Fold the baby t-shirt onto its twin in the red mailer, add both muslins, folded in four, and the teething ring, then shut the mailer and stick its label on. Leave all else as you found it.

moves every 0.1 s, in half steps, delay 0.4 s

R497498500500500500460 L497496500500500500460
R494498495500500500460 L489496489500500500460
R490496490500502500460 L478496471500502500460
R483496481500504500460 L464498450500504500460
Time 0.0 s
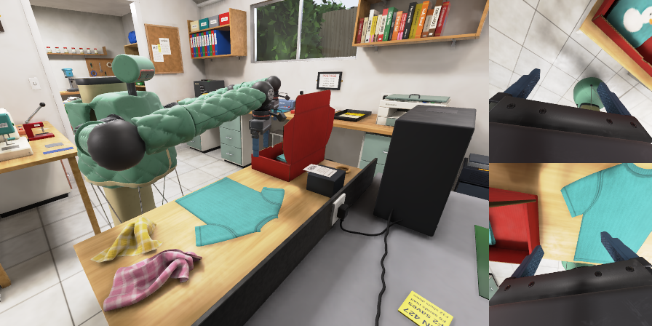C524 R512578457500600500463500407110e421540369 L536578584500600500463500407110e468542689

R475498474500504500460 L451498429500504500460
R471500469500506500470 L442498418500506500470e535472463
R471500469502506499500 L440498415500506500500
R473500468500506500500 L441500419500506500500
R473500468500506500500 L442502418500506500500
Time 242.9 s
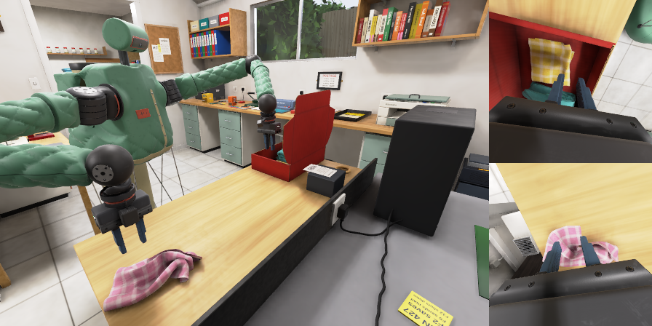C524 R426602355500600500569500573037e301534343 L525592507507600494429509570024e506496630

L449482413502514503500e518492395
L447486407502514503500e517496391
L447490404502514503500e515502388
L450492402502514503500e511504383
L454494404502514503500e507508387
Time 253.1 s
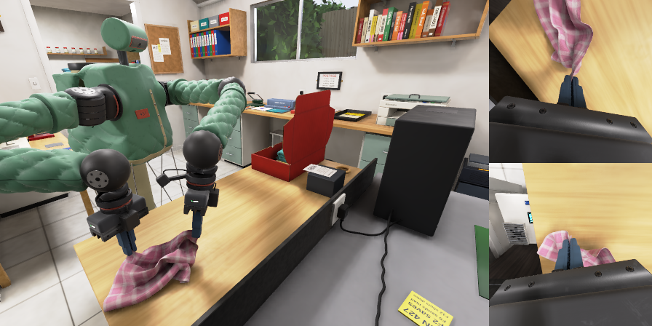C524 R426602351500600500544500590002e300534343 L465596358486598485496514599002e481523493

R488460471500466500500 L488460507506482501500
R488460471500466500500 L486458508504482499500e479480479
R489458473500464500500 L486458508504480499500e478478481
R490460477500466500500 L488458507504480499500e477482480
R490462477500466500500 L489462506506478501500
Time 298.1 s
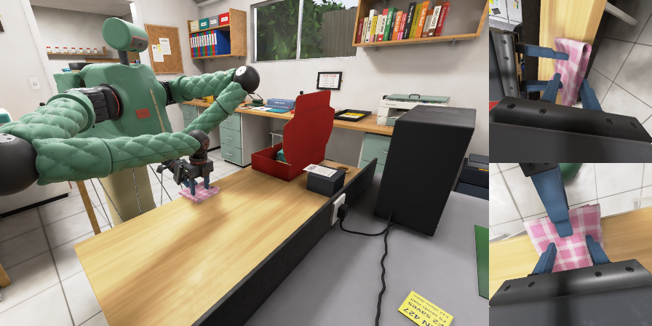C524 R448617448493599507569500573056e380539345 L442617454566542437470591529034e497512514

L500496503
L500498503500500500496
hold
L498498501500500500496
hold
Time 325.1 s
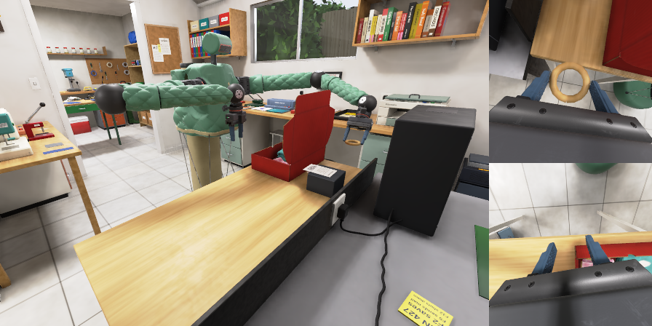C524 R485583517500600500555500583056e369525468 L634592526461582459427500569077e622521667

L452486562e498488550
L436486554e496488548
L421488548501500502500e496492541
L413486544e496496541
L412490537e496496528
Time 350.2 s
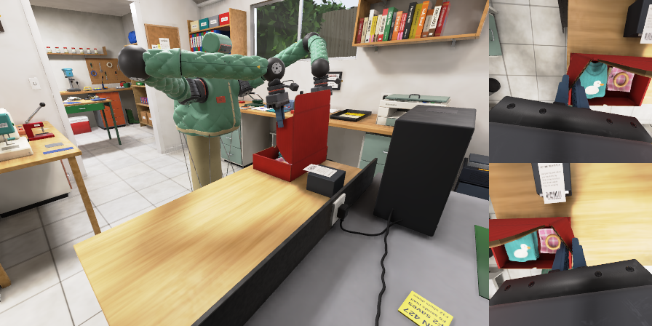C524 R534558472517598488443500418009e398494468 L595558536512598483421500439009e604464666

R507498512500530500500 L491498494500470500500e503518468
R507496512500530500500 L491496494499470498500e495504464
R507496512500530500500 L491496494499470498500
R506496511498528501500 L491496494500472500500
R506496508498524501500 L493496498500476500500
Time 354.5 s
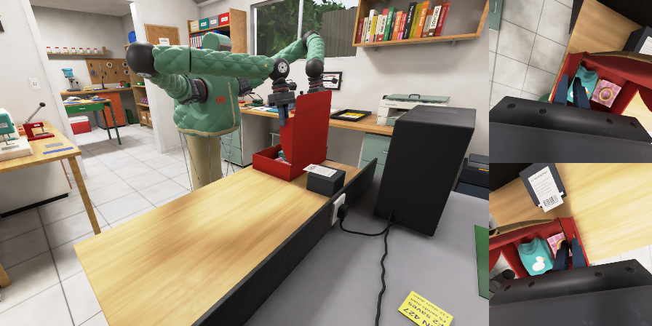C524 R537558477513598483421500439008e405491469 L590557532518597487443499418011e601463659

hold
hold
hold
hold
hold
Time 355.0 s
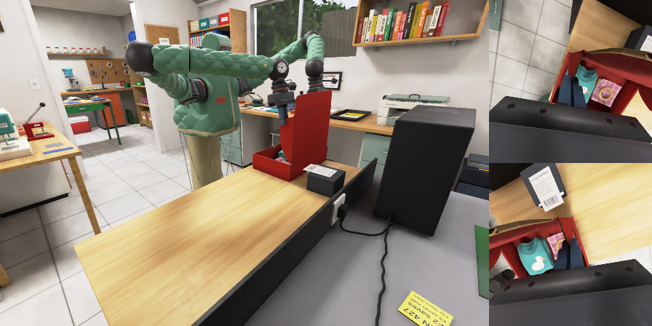C524 R537558478514597482421500439003e405490469 L589557532518597487442499418002e601463658

hold
R495498506496502498500 L497500510498498497500
R490500510494502495500 L491502514492498493500
R483504518490502490500 L485504519490498490500e497490502
R480506520487502487500 L481506522487498487500e492486503
R477508523486502485500 L480508523486498485500e495490504
R476510521486502485500 L481512525485498487500e509514508
R479512521486502485500 L483512523485498487500e520530510
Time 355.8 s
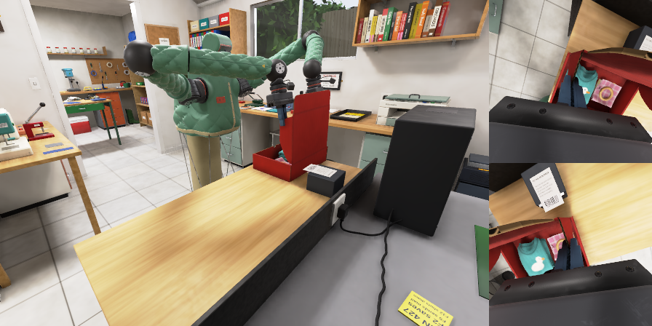C524 R536558479517596480421501439003e403490469 L588558533521596484442499418002e601462660

R481512522486500485500 L484514522487498487500e518526504
R482512519486500485500 L484514522487498487500
R479514519486502485500 L481514522485498487500
R477516520486502485500 L480516523485498487500
R480516520486502485500 L481516522485498487500
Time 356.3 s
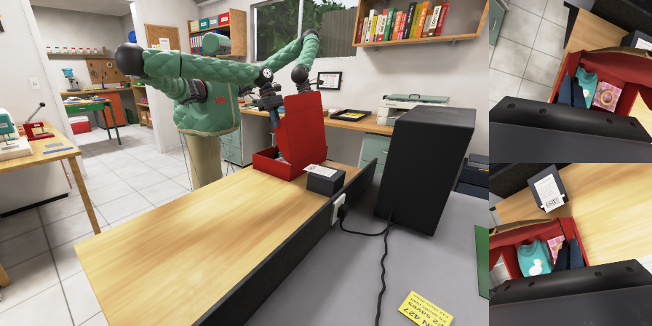C524 R531561484529590468421503439003e395492469 L583561538533590471442496419002e601460664

R482518519486502485500 L483520521486498485500e518532491
R483520518486502485500 L485520519486498485500e530554493
R483520518486502485500 L487520520486498488500
R485520517487502487500 L487520520486498488500
R487518513489502489500 L488518514489498489500
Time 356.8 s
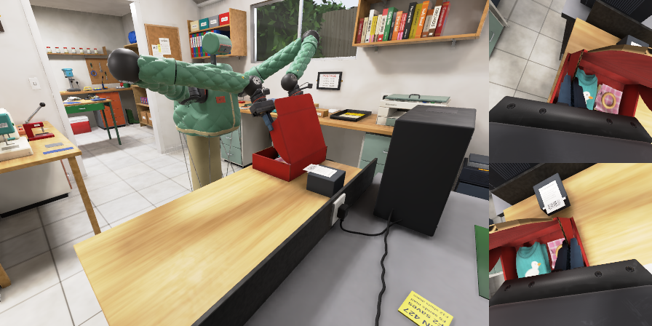C524 R526565488541580457422506438003e388496469 L578566543545580460441493420002e602461666

R487514510493500490500 L491514512492498493500
Re502506499 L496506508496498498500
hold
hold
hold
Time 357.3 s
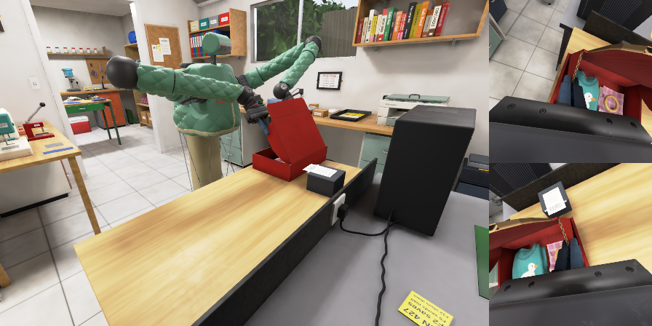C524 R523571492550569447423508437003e385502468 L575571546554569452440491420002e606469664

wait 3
R495504504499502498500 L499502506497498500500
R493508508495502494500 L496508508494498495500
R490514510493502490500 L491514512491498492500
R489518511490502487500 L490518513490498490500
R487522513487502487500 L488520514487498490500
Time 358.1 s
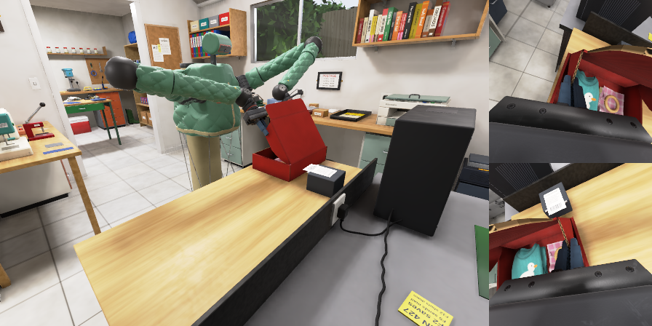C524 R522571492551568447423508437003e385503468 L574571547554568451440491420002e607470664

R487522513487502487500 L490522513486498488500e519550478
R488524514489500486500 L491524514487498487500e527570482
R489524511489500486500 L493524513487498487500e525570481
R489524511487502487500 L493524513486498488500
R490524510487502487500 L493524510486498488500e517562479
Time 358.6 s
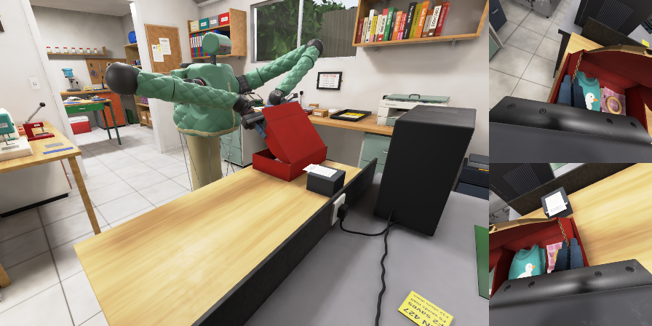C524 R520575494556559442423509436003e384508467 L572576549560559446439489421002e608475660

R492524509489500486500 L493524510487498487500e522578486
R492524509490500487500 L494522512489498489500e517570487
R493520508491502489500 L496518511490498490500e509546483
R495514506494502492500 L498512507492498493500e502528483
L498506504e503516490
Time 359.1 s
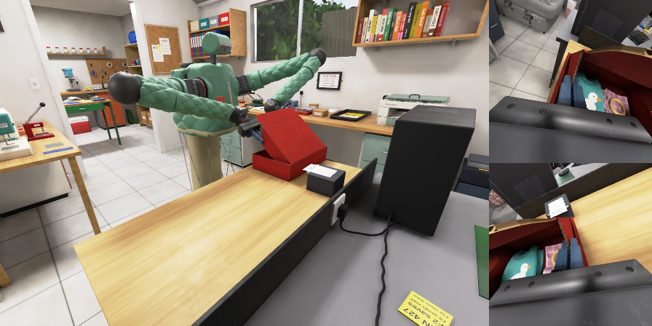C524 R517582497562545436425511435003e385516465 L570582551566545440438487423002e613490655

R497502502 Le502508496
L501498504498500501500
hold
hold
hold
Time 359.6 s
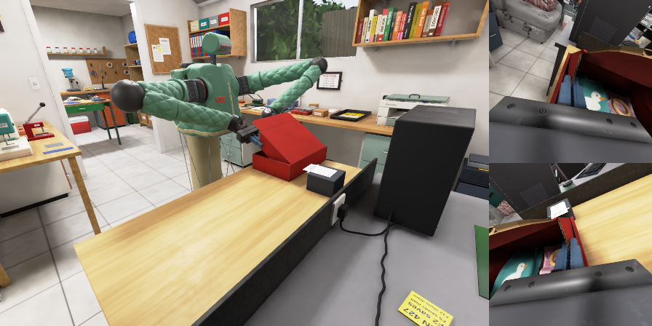C524 R516586498565535433426512434003e387522464 L569587552569534437437486423002e615501651

R500498500 L503498500 B499500500
R503498498 L506498498 B497500500
R506498495 L508498497 B495500500
R508498494 L511498494 B494500500
R510498490e510496500 L512498493e500500500 B492500500
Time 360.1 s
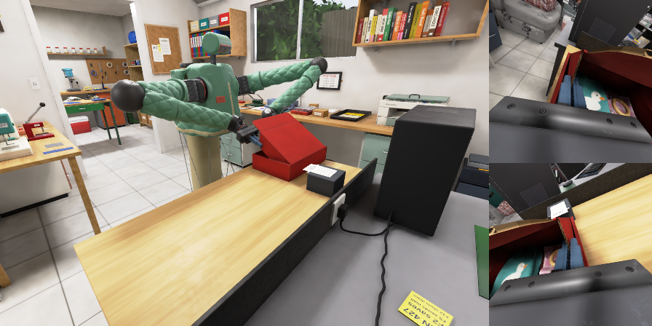C524 R516586498565535433426512434003e387522464 L568587553569534436437486424002e615501652

R513498487e512492499 L517498489 B490500500
R516498485 L519498488 B489500500
R518498484 L520496487 B487500500
R519498483 L523496485 B486500500
R521498481 L523498485e499502498 B485500500
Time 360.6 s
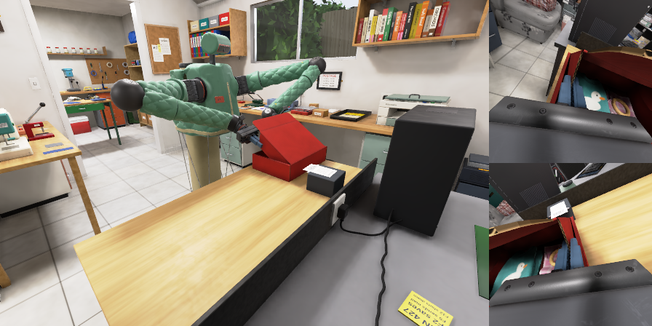C524 R516586498565535433426512434003e386521466 L569587552569534436437486424002e613500654

R523498480 L525496483 B485500500
R523498477e519494498 L525496481 B483500500
R524498479e518494497 L525496481 B483500500
R524498479e522498499 L525498481 B483500500
R524498479e522502499 L527496479 B483500500
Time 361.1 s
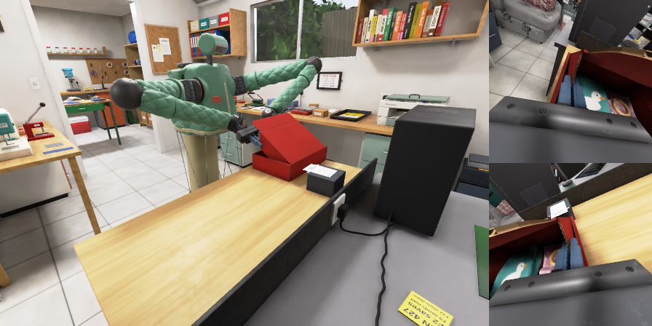C524 R516586498565535433426512434003e383521470 L569587552569534436437486424002e608500659

R521498479e516500498 L527496482 B484500500
R521498481e519500498 L525496483 B484500500
R521498481e522500499 L525496483 B485500500
R519498483e519502498 L522496486 B486500500
R518498484e516502498 L520496487 B487500500
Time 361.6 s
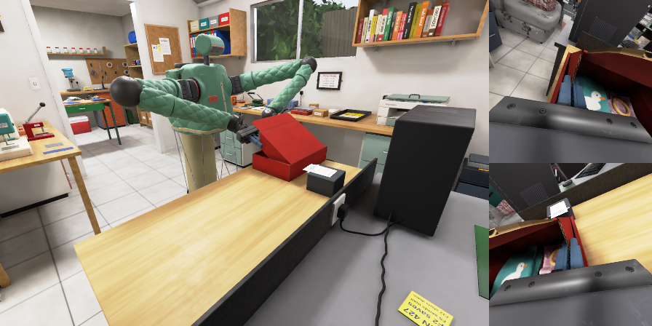C524 R516586498565535433426512434003e380519476 L568587552569535436437486424002e602499665

R515498486e517506499 L519498488 B489500500
R513498487e513502497 L517496489 B490500500
R511498489e514502499 L514496492 B492500500
R508498491e514500499 L511496494 B493500500
R506498495 L509498498 B495500500
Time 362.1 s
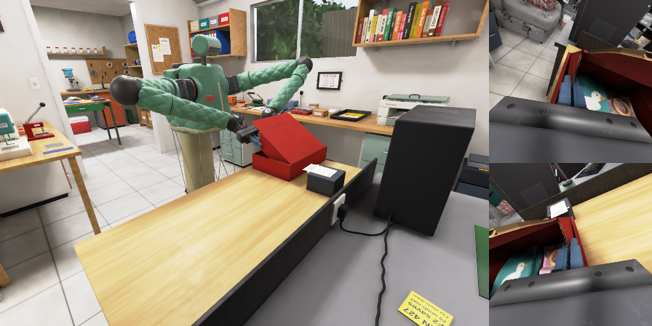C524 R516586498565535433426512434003e377518481 L568587553569535436437486424002e596499671

L506496501
R500498500
hold
hold
hold
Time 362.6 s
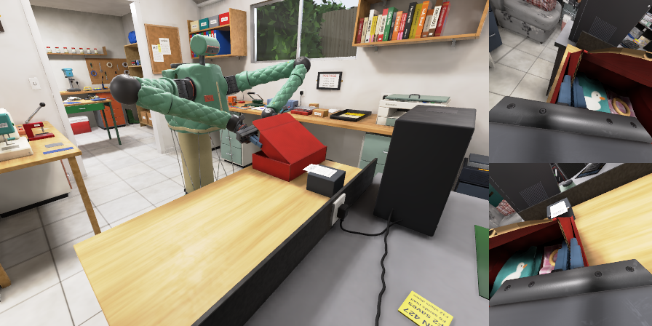C524 R516586498565535433426512434003e376517484 L568587553569535436437486424002e593499673

R500496503500500500500 L500496503500500500500
L500496503500500500518
Le506522501
Le509530506
hold
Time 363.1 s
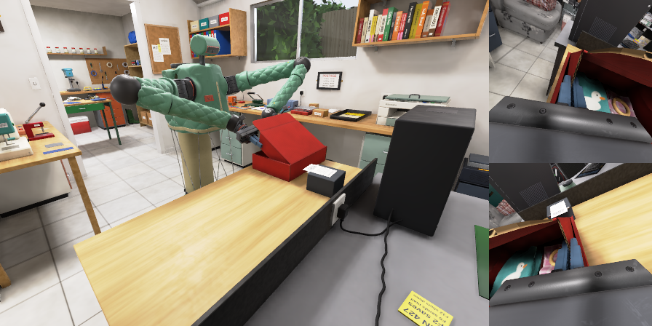C524 R516586498565535433426512434003e376518484 L568587553569535436437487424002e593499673

hold
L497496502e505522504
L495496504e509530508
L495496506
L493492508
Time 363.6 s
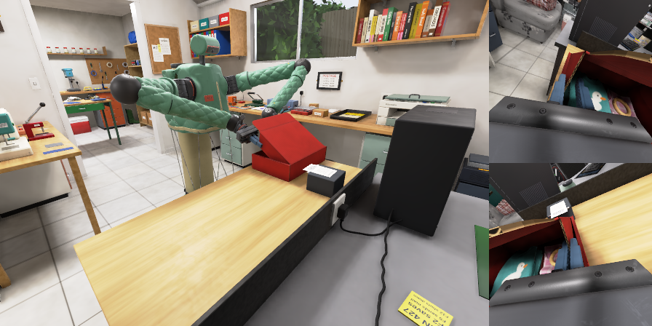C524 R516586498565535433426511434002e376517484 L569587553569535437437487424020e594501675

L487490515
L477486523
L470482530e498494501
L466480534e498490501
L461480538504504495500e497486500
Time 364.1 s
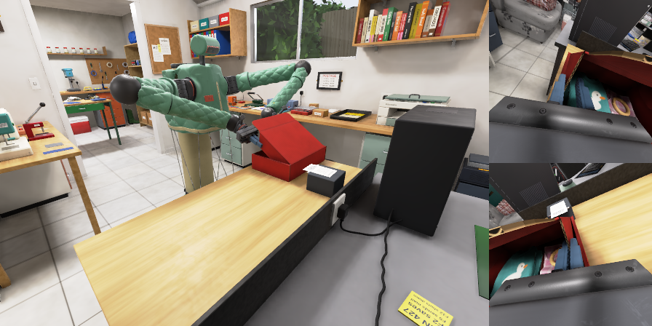C524 R516586498565535433426512434002e376517484 L567586554569535437437487424020e595505676

L457480543507508490500e497482502
L451476548512514486500e494472505
L448472550512516483500
L454472545514516482500e501488517
L466476531515518481500e504502522
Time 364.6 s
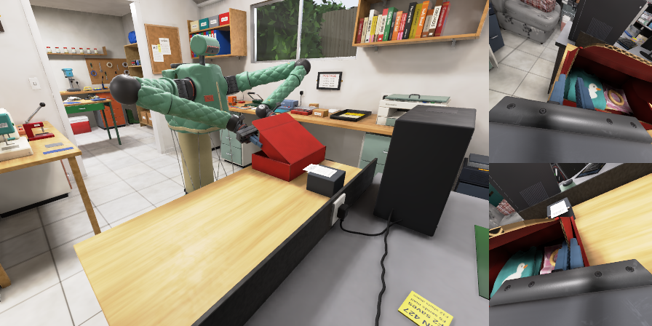C524 R516586498565535433426512434002e376517484 L559582562569534436435489425020e595502678

L481478515517518479500e503496518
L490478503516520478500e502496519
L488480497516520478500e503498518
L486482495517520479500e499492511
L486478491519520478500e500492507
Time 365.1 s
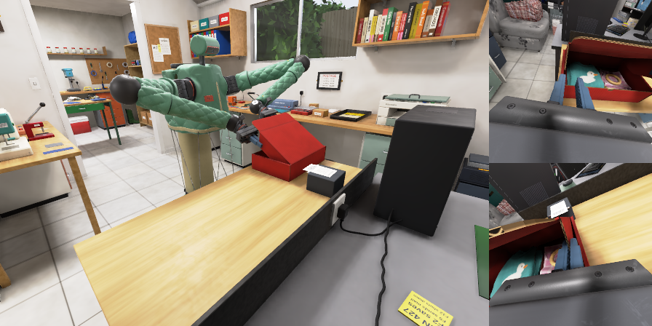C524 R516586498565535433426512434002e376518484 L548576572564532430424510435020e594496682

L483480488517520477500e502498506
L482484486516522478500e496486498
L481484485516522478500
L481480485517520479500
L478484484519520478500e491480492
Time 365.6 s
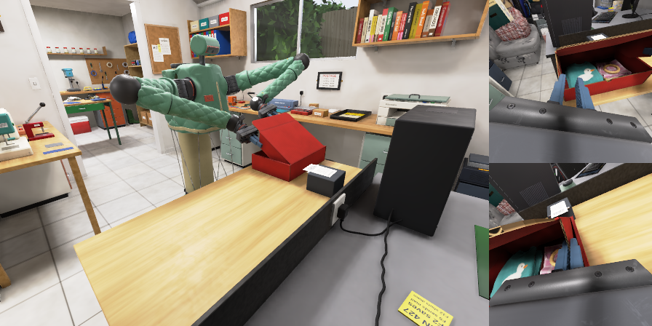C524 R516586498565535433426512434002e376517484 L544571570557532424419534453020e594493686

L479482483517520479500e496496498
L479484483516520478500
L482484483516520478500
L479486483519520478500
L481486482519520478500
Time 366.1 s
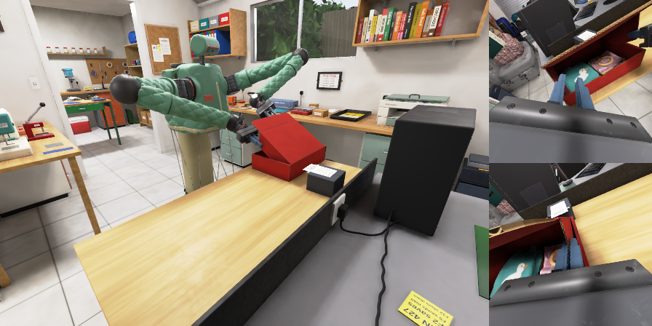C524 R516586498565535433426512434002e376517484 L539568565548533419421557476020e592486684

L483484481516522478500e487474490
L487486480516520478500e496492495
L490486477516520478500
L489486473517520477500
L490486470517520479500
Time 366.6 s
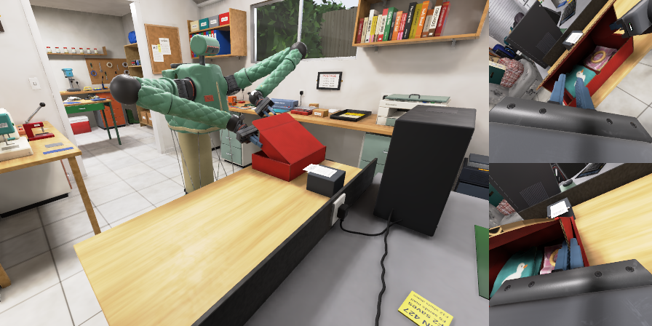C524 R516586498565535433426512434002e376518484 L534564560540537416432574500020e587476681

L491488469517520479500e483474481
L494488472516520478500e491490484
L496490478512516483500e489492483
L498492484509510488500e487488483
Le492494486
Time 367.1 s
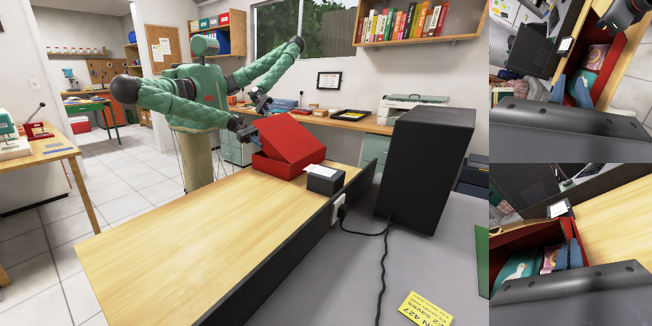C524 R516586498565535433426512434002e376518484 L531562552533543416450584523020e582467678

hold
hold
L500498503
hold
hold
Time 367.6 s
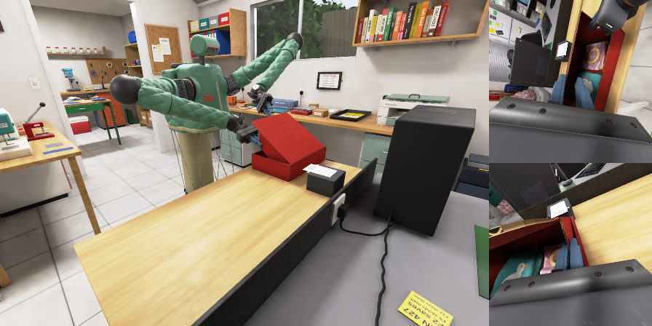C524 R516586498565535433426512434002e376518484 L530560547529546416463586535020e578463675

L497498502
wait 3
L500494497501502502500
L503492490
L503494485502500503500
L504498482
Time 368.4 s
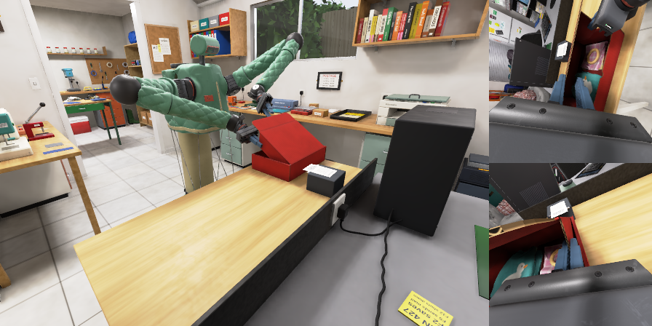C524 R516586498565535433426512434002e376517484 L530560547529546416463586535020e578463675

L506500478
L507504480
L507508482
L508512484500500500500
L506512488
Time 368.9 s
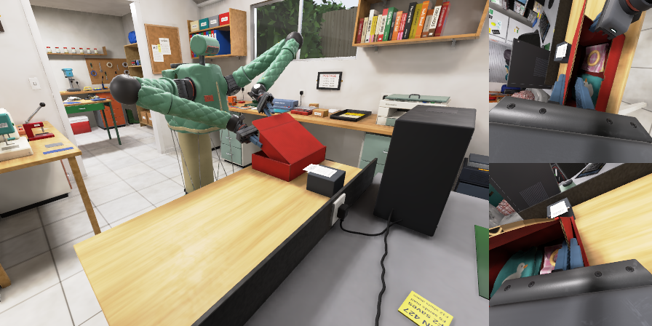C524 R516586498565535433426512434002e376517484 L531560543528548417462585536020e577462673

L504510492e500512480
hold
L501498502
L500498503
hold
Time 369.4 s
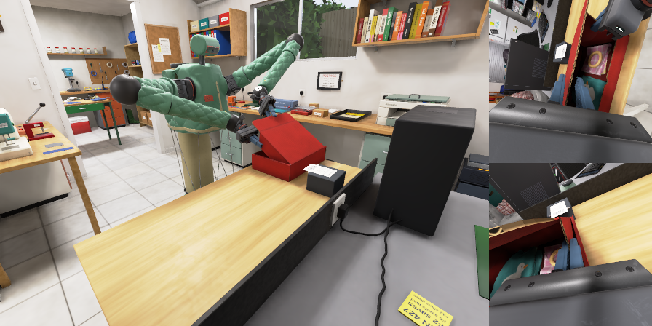C524 R516586498565535433426512434002e376517484 L533563538528548417461585536020e578465669

R500496503500500500515
hold
hold
hold
hold
